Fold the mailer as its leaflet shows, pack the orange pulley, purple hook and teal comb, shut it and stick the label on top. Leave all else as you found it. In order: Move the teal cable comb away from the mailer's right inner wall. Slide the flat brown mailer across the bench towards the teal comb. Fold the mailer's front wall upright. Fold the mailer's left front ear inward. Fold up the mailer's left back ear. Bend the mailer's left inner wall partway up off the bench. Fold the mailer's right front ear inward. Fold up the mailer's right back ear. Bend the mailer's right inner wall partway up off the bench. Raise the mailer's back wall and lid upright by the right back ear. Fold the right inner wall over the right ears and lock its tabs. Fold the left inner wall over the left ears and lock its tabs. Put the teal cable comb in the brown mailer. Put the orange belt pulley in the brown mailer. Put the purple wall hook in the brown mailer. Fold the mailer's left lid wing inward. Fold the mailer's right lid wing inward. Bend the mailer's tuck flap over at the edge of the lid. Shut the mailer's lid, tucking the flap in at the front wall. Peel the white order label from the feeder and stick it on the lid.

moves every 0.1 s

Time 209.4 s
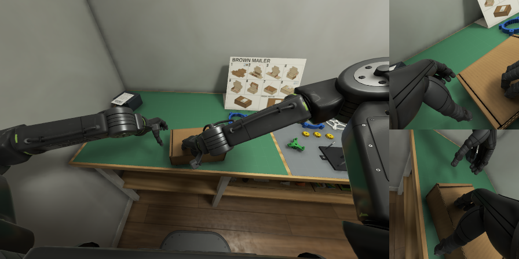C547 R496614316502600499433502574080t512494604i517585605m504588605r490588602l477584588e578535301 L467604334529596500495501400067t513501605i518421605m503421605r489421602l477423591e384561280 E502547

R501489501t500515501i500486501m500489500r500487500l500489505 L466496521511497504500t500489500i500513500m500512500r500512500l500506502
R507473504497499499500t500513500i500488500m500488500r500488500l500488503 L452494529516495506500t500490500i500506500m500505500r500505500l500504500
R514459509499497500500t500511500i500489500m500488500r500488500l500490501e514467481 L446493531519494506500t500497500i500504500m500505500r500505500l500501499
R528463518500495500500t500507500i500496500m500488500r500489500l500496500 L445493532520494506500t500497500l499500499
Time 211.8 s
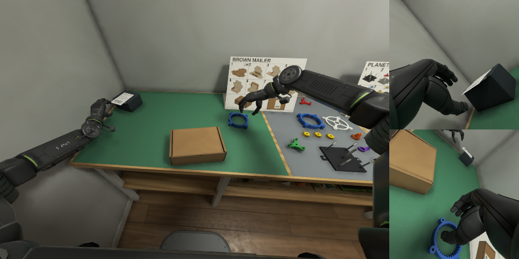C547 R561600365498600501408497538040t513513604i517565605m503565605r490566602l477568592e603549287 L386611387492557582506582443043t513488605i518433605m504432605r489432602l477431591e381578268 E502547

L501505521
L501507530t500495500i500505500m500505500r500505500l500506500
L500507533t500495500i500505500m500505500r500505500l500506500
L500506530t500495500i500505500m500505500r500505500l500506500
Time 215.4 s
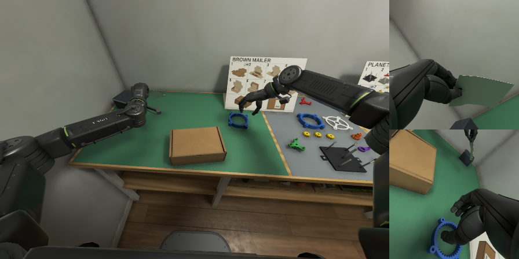C547 R560600365498600501408498539040t513513604i517565605m503565605r490566602l477568592e603549287 L444587388488557581508582443000t514463604i519455605m504455605r490460601l476458592e393573287 E502547

L573499486500499500500e539511530
L573501485e543513529
L572502485t501487494i498510495r500501500
L572502485500499500500e553523523
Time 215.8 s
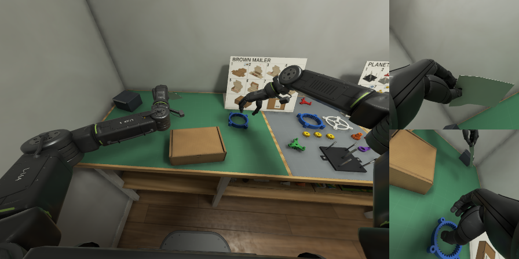C547 R560600365498600501408498539040t513513604i517565605m503565605r490566602l477568592e603549287 L467588384488557581508582443000t514463604i519456605m504455605r490460601l476458592e406577296 E502547

L572502486e559534517
L572502486500499500500e565542510
L572502486e571547502
L571502485500499500500e575546496
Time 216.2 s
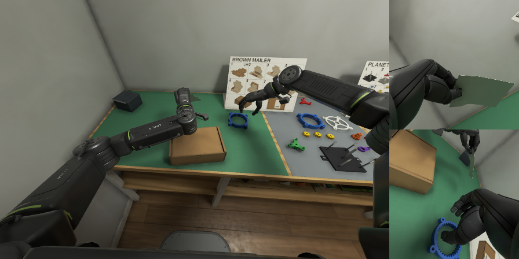C547 R560600365498600501408498539040t513513604i517565605m503565605r490566602l477568592e603549287 L491589380487558581509582443000t513464604i518456605m504455605r490461601l476458592e425588300 E502547

L571502485e578539491
L571502485501499500500e579531487
L567502486501499499500e574518488
L549501489
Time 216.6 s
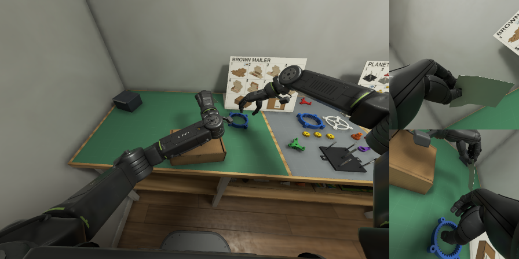C547 R560600365498600501408497539040t513513604i517565605m503565605r490566602l477568592e603549287 L513589376486558581510582443000t513464604i518456605m504455605r490461601l476458592e450599297 E502547

L527500493
L509500496500500500500
hold
L499499499
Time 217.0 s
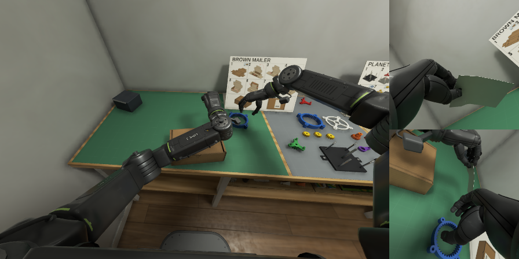C547 R560600365498600501408498539040t513513604i517565605m503565605r490566602l477568592e603549287 L517590374485558581510582443000t513464604i518456605m504455605r490461601l476458592e457600296 E502547

hold
B498498503
B492491511
B484481523
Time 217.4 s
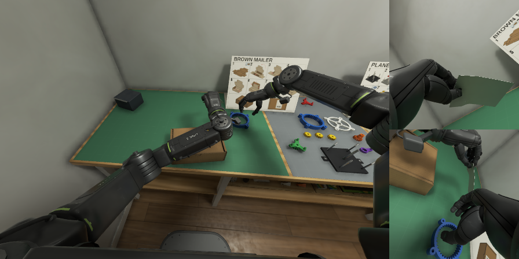C548 R561600365498600500408498539040t513513604i517565605m503565605r490566602l477568592e603549286 L518590374486558580510582443000t513464604i518456605m504455605r490461601l476458592e458600296 E502547

B477470534
B471462543
B466456551
B462451557
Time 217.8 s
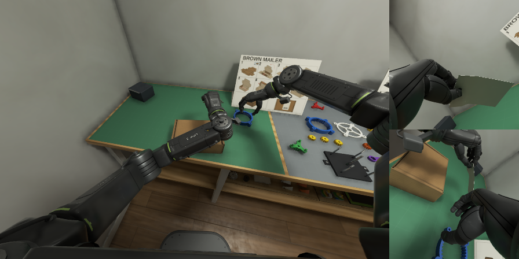C547 R560600365498600501408497539040t513513604i517565605m503565605r490566602l477568592e603549287 L517589374486557581510582443000t513464604i518456605m504455605r490461601l476458592e457600296 E502547

B461449559
Lt501487495m500505497 B462450558
B464453555
B467457549
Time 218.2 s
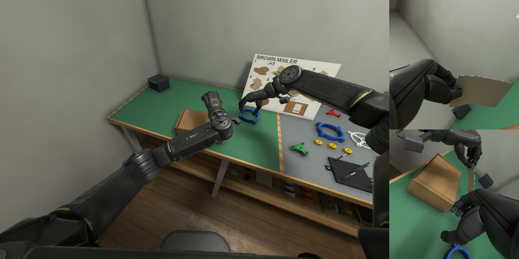C547 R560600366497600501408497538040t513513604i517565605m503565605r490566602l477568592e602549288 L517589375486557581510582443000t513464604i518456605m504455605r490461601l476458592e456600300 E502547

B472464541
B479473532
B487483521
hold
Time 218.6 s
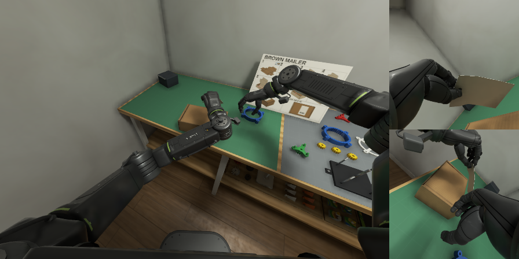C547 R560600366497600501408497538040t513513604i517565605m503565605r490566602l477568592e601549288 L517589375485557581510582443000t513464604i518456605m504455605r490461601l476458592e455600298 E502547

hold
Lt501487495r500501499
hold
hold
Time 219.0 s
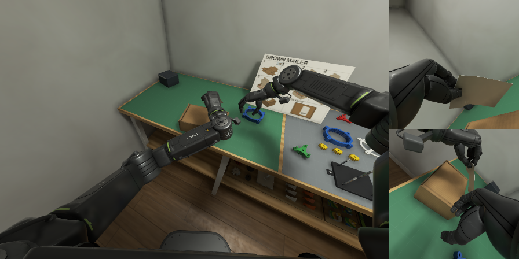C547 R560600365498600501408498539040t513513604i517565605m503565605r490566602l477568592e603549287 L517590374486558580510582443000t513464604i518456605m504455605r490461600l476458592e457600296 E502547

hold
hold
hold
L491502498e496507495
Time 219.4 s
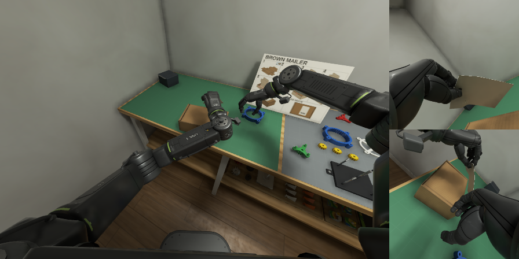C547 R560600365498600501408497539040t513513604i517565605m503565605r490566602l477568592e603549287 L517589375486558581510582443000t513464604i518456605m504455605r490462600l476458592e457600296 E502547

L484504496e493515490
L479507494500499500500e490520486
L478509494e491522484
L484511494e495519484
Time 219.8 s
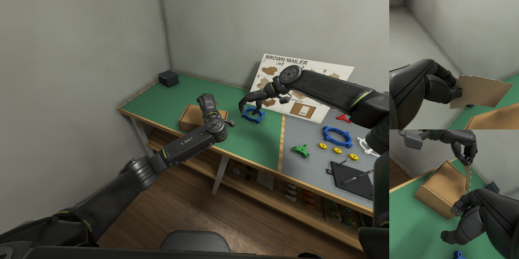C547 R560600365498600501408497539040t513513604i517565605m503565605r490566602l477568592e603549287 L511592373485558580510582443000t513464604i518456605m504455605r490462600l476458592e454605293 E502547

L491512493e500517485
L498516490e505517482
L503519486e509518479
L504523484e508517480
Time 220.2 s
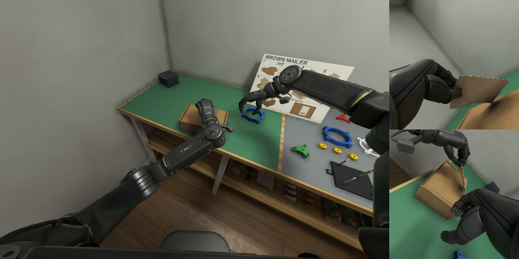C547 R560600365497600501408497539040t513513604i517565605m503565605r490566602l477568592e603549287 L511597370485558580510582443000t513464604i518456605m504455605r490462600l476458592e454611287 E502547

R496500500 L505525483
R482504508500498499500 L504527485
R465508518499495498500 L503528487
R452512526499493496500 L502527490500500499500
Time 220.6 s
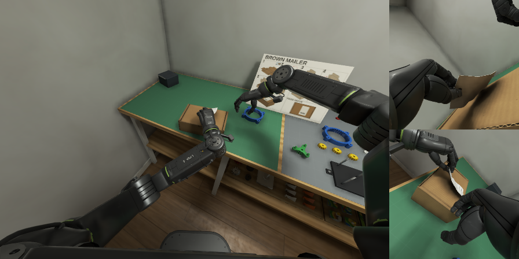C547 R554601369499600500407499536040t513513604i517565605m503565605r490566602l477568592e599550291 L512606366485557580510582443000t513464604i518456605m504455605r490462600l476458592e455616282 E502547

R448513527499493496500 L501524493
R461510520 L501517495
R477505510
Lm500503499
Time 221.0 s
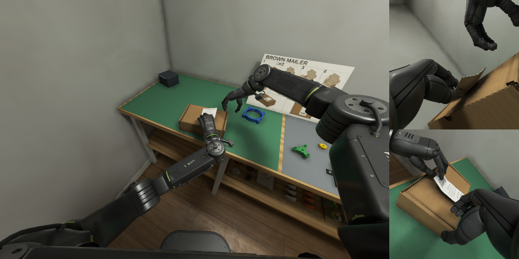C547 R544605375502600499405502531040t513513604i517565605m503565605r490566602l477568592e585553299 L513611364485558580511582443000t514464604i518456605m504456604r489460601l476458592e456617279 E502547

hold
hold
hold
hold
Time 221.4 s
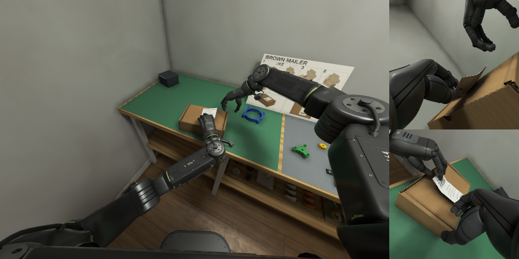C547 R543605375502600499405502531040t513513604i517565605m503565605r490566602l477568592e584553300 L513611364485558580511582443000t514465604i518456605m503456604r489460601l476458592e456617279 E502547

hold
R499498497 L498499500t500487495m500502499r501503499
R498497497
hold
L498499499
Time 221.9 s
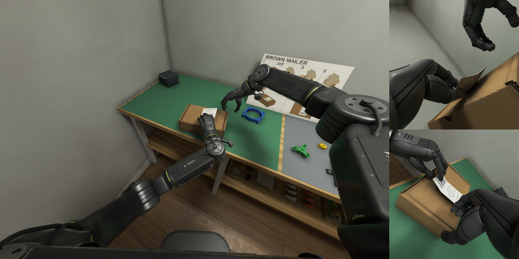C547 R543604375502600499405502531040t513513604i517565605m503565605r490566602l477568592e585553300 L513611365485558580511582443000t514465604i518456605m503456604r490460601l476458592e456617279 E502547

R499499498
hold
hold
R478502505e480499508 Lm501501499r501504498
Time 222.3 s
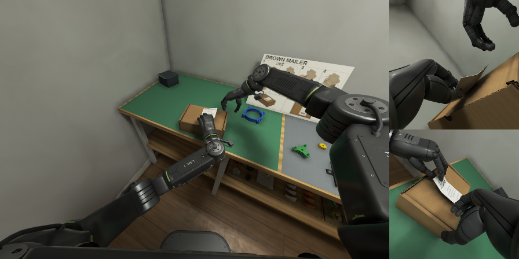C547 R543604375502600499405502531040t513513604i517565605m503565605r490566602l477568592e585552299 L513611364485558580511582443000t513465604i518456605m503456604r490460601l476458592e455617279 E502547

R457504511
R439506517
R435508518
R447514513 Lt500486494m499500500
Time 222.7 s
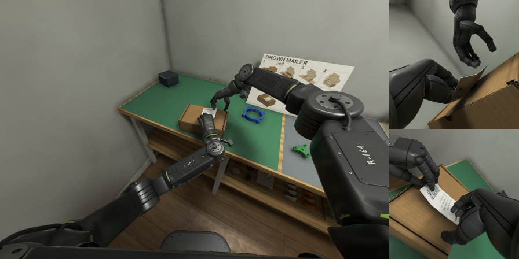C547 R528606380502600499405502531040t513513604i517565605m503565605r490566602l477568592e571554305 L513611364485558580511582443000t514465604i518456605m504456604r490461601l476458592e455617279 E502547

R465520508
R482523503
R492521500
R497515499 Lm500502499r501504497
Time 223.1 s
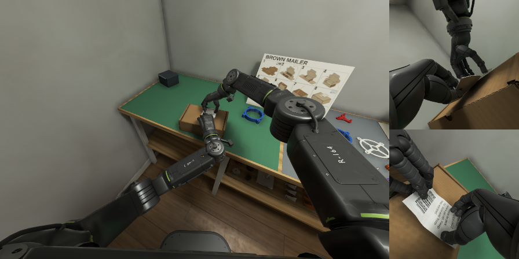C547 R519612382502600499405502531040t512513604i517565605m503565605r490566602l477568592e560559307 L513611364485558580511582443000t514465604i518456605m503456604r490461601l476458592e456617279 E502547

hold
hold
Ri501500500 Lr500503498
Rt500502500
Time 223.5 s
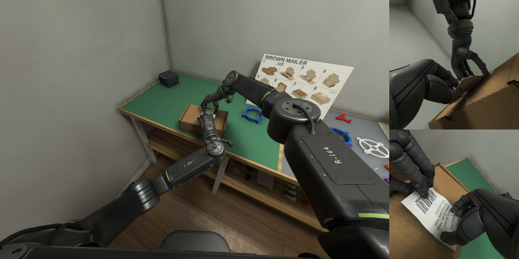C547 R519613383501600500405501531041t512512604i517565605m503565605r490566602l477568592e559560307 L513611365485557581511582444000t514465604i518456605m503456604r491461600l476458592e456617280 E502547

Rt500502501m500501501
Rt500503501 Lt500493497i499505498r500501499
L501500499t501500500i500500501m500501500r501500500
Ri500501500 L501499499t500501500i500499500m500499500r500499500l500499500
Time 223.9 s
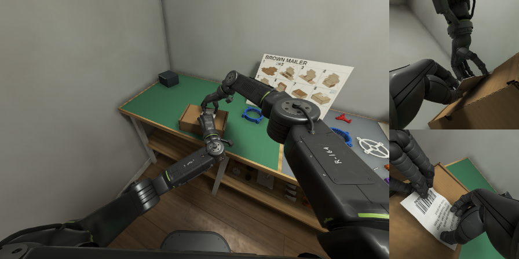C547 R519613383502600500405502531041t513512605i518565605m503565605r490566602l477568592e559560308 L513611365485557580511582444000t514466604i518455605m503456604r490461600l476458592e456617280 E502547

Rt500503500 L500499497t500501500i500498500m500498500r500498500l500498500
L499499495t500502500i500497499m500497500r500497500l500497500
Rt500504500 L498498492t499503500i500497500m500496500r500496501l500496500
L497498488t498508499i500494500m500493500r500491501l500491500e499506490
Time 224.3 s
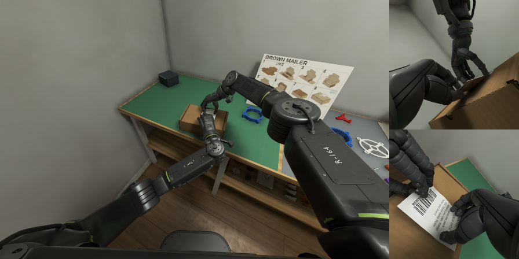C547 R518613383501600500405501531042t513511605i518566605m504565605r490566602l477568592e559560307 L513611364485558580511582443002t516468605i518453605m503453604r490458600l476455591e456618279 E502547

Rt499505499 L496497484t496509499m500494501r500491501e499509486
L494497479t495509499r499492501l500493500e499512480
Ri499500501m499503502 L493497475t495507500i500498501r499495501e499515475
L490494474t495505500e500516472
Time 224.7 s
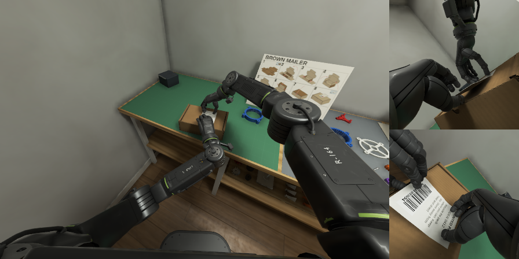C547 R518613383501600500405501531036t513516604i518566605m504564605r490566602l477568592e560560307 L511611358485558580511582443017t512477604i518448605m503448605r490448602l476446591e455621274 E502547

Rt499499500m499504502 L487489478t500499500e500515472
R500501498t500497500 L479481485497500500500t501497501e498511478
R500492496m500504501 L468472495494499499500e493506490
R497488489m500505501 L458464503490499498500t501498500e489500502
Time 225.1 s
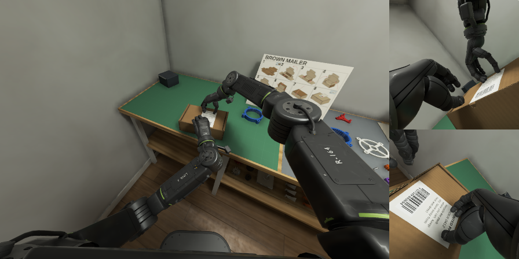C547 R518613382501600500405501531039t512514604i517566606m503565605r490566602l477568592e560560307 L506606353486560579511580441016t512476605i518447606m503447605r489447602l476445591e454625266 E502547

R493487476m500504501 L452460508488499498500e489496511
R491495469m500499499e536482493 L459464506490500498500e495495510
R493506474i500500499 L474476503e499497506
R496513484m501497499 L488488501497500500500
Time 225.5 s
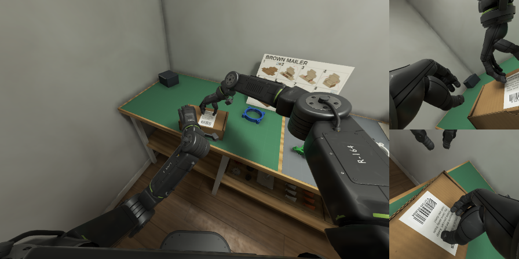C547 R517611376502600500405502531041t512514604i517566606m503567606r490566602l477568592e571554305 L494596355487568572513573433015t512475604i518447606m503447605r489447602l476445591e452624268 E502547

R498514493
R499504496m500499500 L498499500
R499491495
R497486488
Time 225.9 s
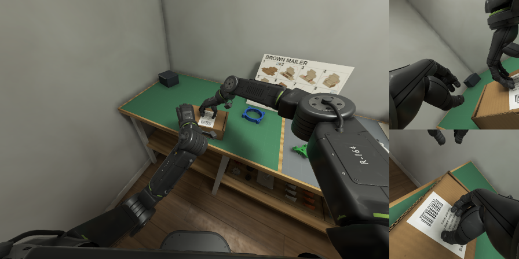C547 R516613373501600500405502531040t512514604i517566605m503565605r490566602l477568592e572555304 L492594355487570570513572431015t512475604i518447606m503447605r489447602l476445591e452624269 E502547

R492487475
R491496470
R492508476
R496514486
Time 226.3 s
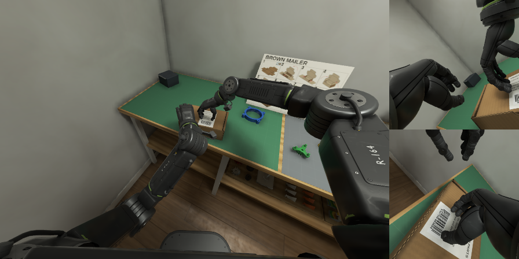C547 R514611366502600500405502531040t512514604i517566605m503565605r490566602l477568592e578551303 L492594355487570571513572432015t512475604i518447606m503447605r489447602l476445591e452624269 E502547

R498514494
R499506497
R499497498e498496500
R500491498
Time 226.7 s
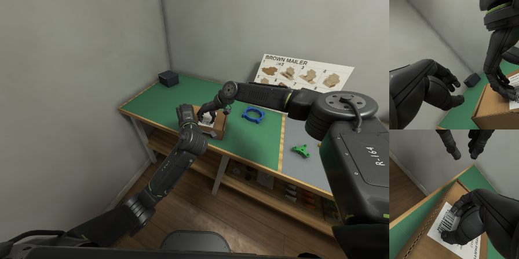C547 R513614365501600500405501531039t512514604i517566605m503565605r490566602l477568592e579552302 L492594355487570571513572432015t512475604i518447606m503447605r489447602l476445591e452624269 E502547

R500485499
R500485499
hold
hold
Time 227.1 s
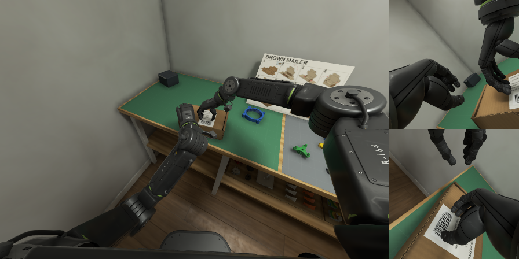C547 R513609365502600500405502531040t512514604i517566605m503565605r490566602l477568592e579549302 L492594355487570571513572432015t512475604i518447606m503447605r489447602l476445591e452624269 E502547

R499498499
hold
hold
R509481501t500494500i500506500m500506500r500506500l500506500 L489494504498500499500t500505500i499494499m500494500r500494500l501494500
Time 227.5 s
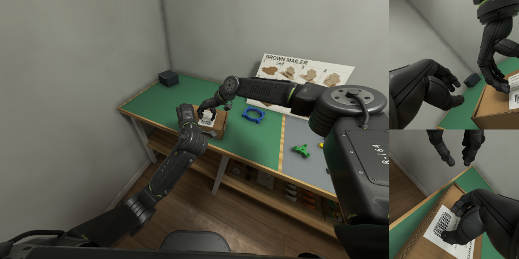C547 R513609365502600499405502531040t512513604i517566605m503566605r490566602l477568592e579549302 L492594355487570570513572431015t512475604i518447606m503447605r489447602l476445592e452624269 E502547

R520464502t500488500i500511500m500512500r500511500l500511499 L478489508496500499500t500511500i499489499m500488500r500490500l500489500
R534454500501502501500t500484500i500515500m500516500r500516500l500513497e523480488 L469485511495500499500t500516500i500484500m500485500r500485500l500486500
R544455495501504501500t500485500i500512500m500514500r500514500l500510496e532480482 L466484512494500499500t500518500i500483500m500483500r500482500l500485500
R553464490501507502500l500507497e540482476 L465483513494500499500t500518500i500482500m500482500r500482500l501486498
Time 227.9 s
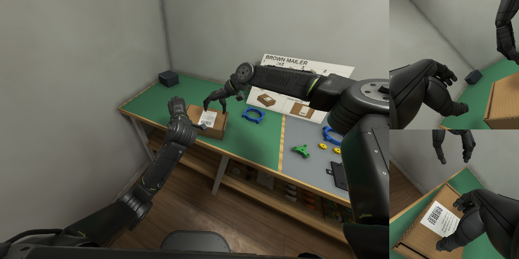C547 R524596365501600500406501533075t512495604i517582605m503583605r490584602l477582589e585544299 L483590359488574566514567427053t512493605i518428605m503428605r489428602l476426592e449623272 E502547

R558472486501508502500i500504500 L465483513494500499500t500516500i500487500m500484500r500484500l501488496
R561477483501509503500 L465483513494500499500i500492500l500492496
R561479482501510503500 L467484512495500499500i500495500r500495500l499494497e494491514
R562480482501510503500 L476488508496500499500l499494497e499494510
